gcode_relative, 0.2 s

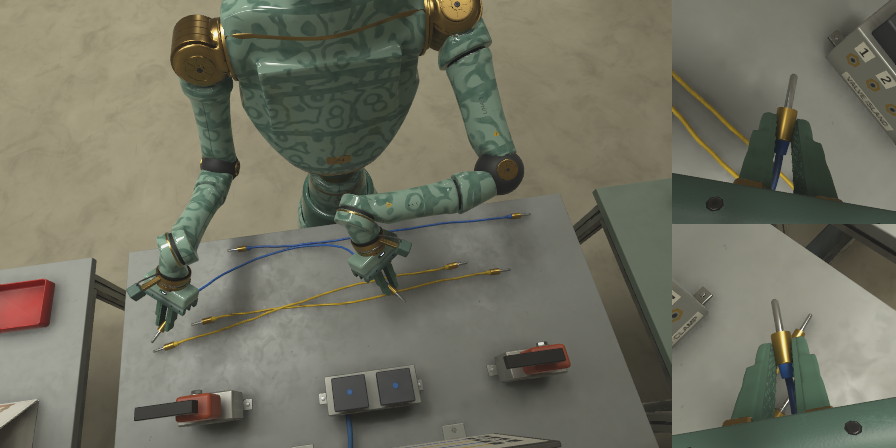R 459 -440 128, 50 -42 -76, -60 -80 4, 14. L 454 69 147, 51 27 -82, 60 -79 11, 14. Base. Camera 708 -40 1083, -41 1 -91, 13 99 -5

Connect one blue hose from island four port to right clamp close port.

T1 G91 G1 X19.2 Y21.0 Z2.2 A-0.5 B0.5 C8.2 S0.0
T2 G91 G1 X21.8 Y-29.2 Z0.6 A-0.5 B-1.2 C-7.9 S0.0
